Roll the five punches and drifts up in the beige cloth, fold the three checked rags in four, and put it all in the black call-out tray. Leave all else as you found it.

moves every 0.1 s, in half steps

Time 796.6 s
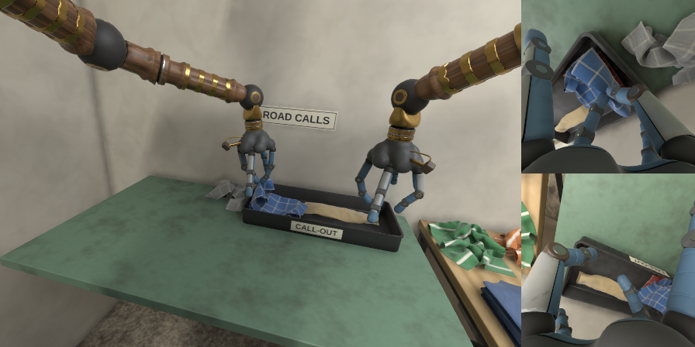C522 R588583408500600500418500557058t500461679i646500658m500539679r354500658e619459322 L503593460518598495405518524000t500510679i626500673m500491679r385500677e403495411

L518512493495500480500e494528492
L520512493495500480500e499528490
L523512491495500478500e499534488
L523512491495500478500
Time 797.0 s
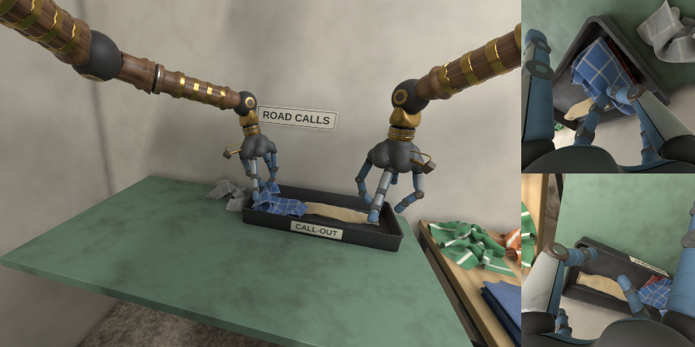C522 R588582408500600500418500557058t500461679i646500658m500539679r354500658e619459322 L509596459533594491409534523000t500510679i626500673m500491679r385500677e401501409

L523512491495500480500
L523512491495500480500
L521514489495500480500
L519516487495500480500m500516490
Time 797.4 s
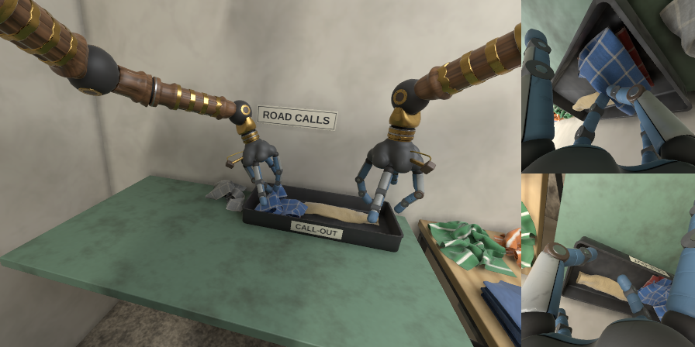C522 R588583408500600500418500557058t500461679i646500658m500539679r354500658e619460322 L514599457546588487415548522000t500510679i626500673m500491679r385500677e400509406

L519516487495500480500
L519518487495498480500
L519518487495498482500
L513514489497500486500
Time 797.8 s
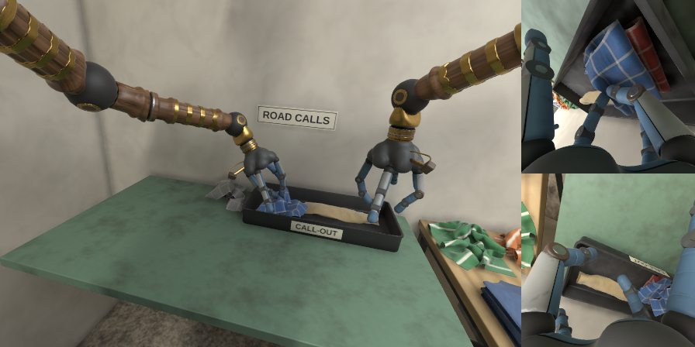C522 R588583408500600500418500557058t500461679i646500658m500539679r354500658e619460322 L519602455557581484422559520000t500510679i626500673m500491679r385500677e401517401

L509508490499500490500
L502502496500500494500
hold
hold
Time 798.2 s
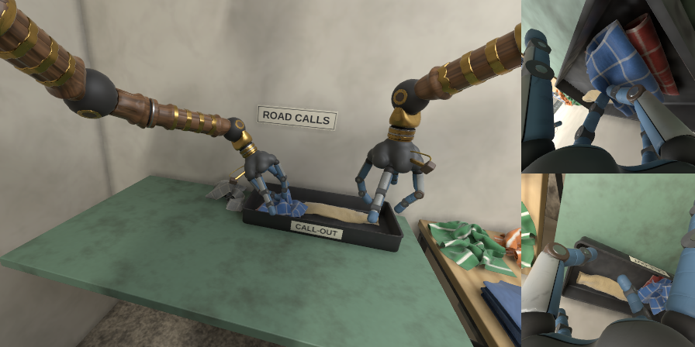C522 R588583408500600500418500557058t500461679i646500658m500539679r354500658e619460322 L521604454562577483426564519000t500510679i626500673m500491679r385500677e401520399

hold
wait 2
L498498496
L500498494500500498500
L502498494
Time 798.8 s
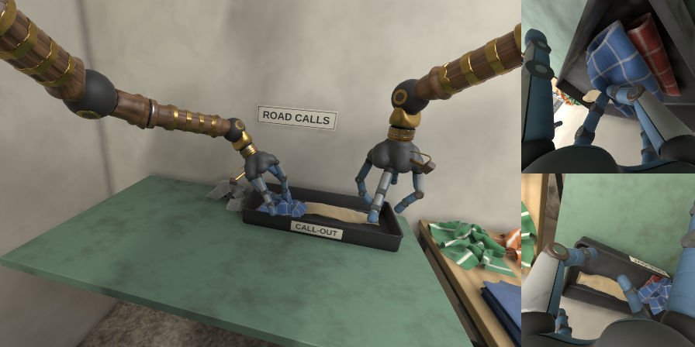C522 R588583408500600500418500557058t500461679i646500658m500539679r354500658e619460322 L522604453563576483426565519000t500510679i626500673m500491679r385500677e401521399

L504498496500498496500
L504498496
L502498494500500496500
L502496494
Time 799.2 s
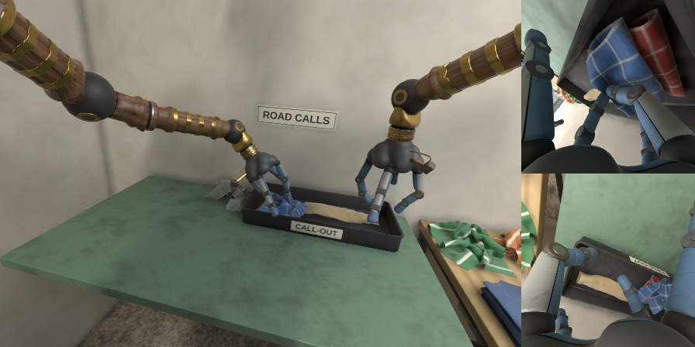C522 R588583408500600500418500557058t500461679i646500658m500539679r354500658e619460322 L523604453564575484428566519000t500510679i626500673m500491679r385500677e401522398

L500498496
hold
L498498498
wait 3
Lt500492495i505500496m500513492r497500499
L498496498t500502497i510500493m500501496r486500493
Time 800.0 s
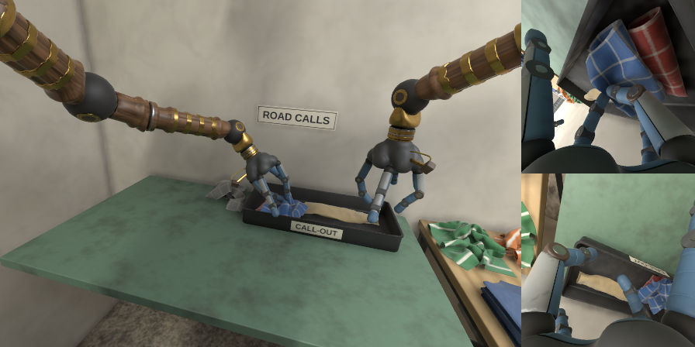C522 R588583408500600500418500557058t500461679i646500658m500539679r354500658e619460322 L523604452565575484428567519000t500510679i626500673m500491679r385500677e401522398

Lt500514499i517500487m500486499r480500489
Lt500517500i516500488m500481500r478500487
Lt500516502m500480503r482500487
Lt500508501m500489502r488500490
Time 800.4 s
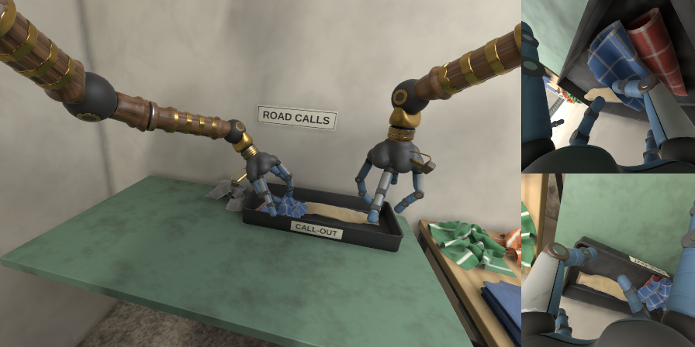C522 R588583408500600500418500557058t500461679i646500658m500539679r354500658e619460322 L524604452565575484428567519030t500526678i640500663m500476678r361500664e401522398

Li505500496r493500494
Li505500496
L498496496t500499500
L498496496498500498500
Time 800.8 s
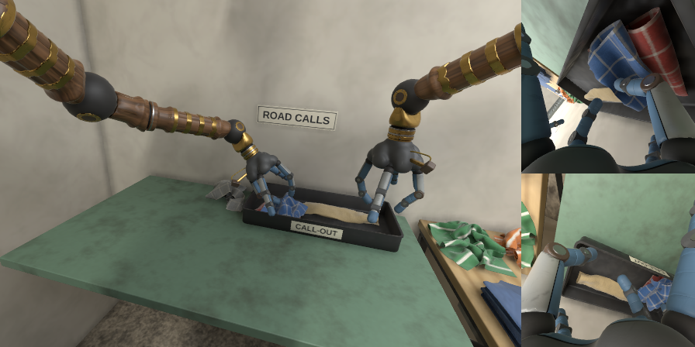C522 R588583408500600500418500557058t500461679i646500658m500539679r354500658e619460322 L524604452565575484428567519037t500528679i645500659m500472679r354500657e401522398

L498496498i502500498e510494505
L500494498500500500500e510492505
Le510496501
L498494496
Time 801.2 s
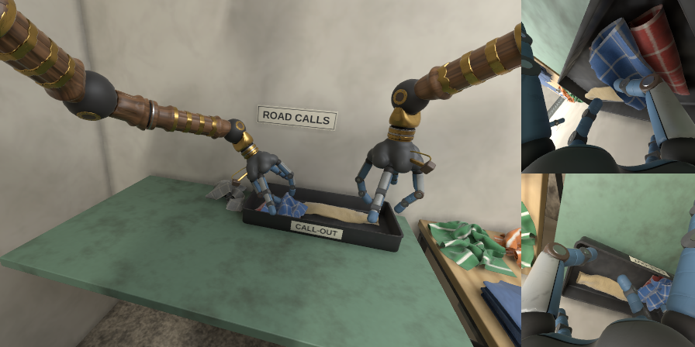C522 R588583408500600500418500557058t500461679i646500658m500539679r354500658e619460322 L524603452565574483428567518036t500527679i644500659m500472679r354500658e401521399

L498496496
L498494498
L500494498
hold
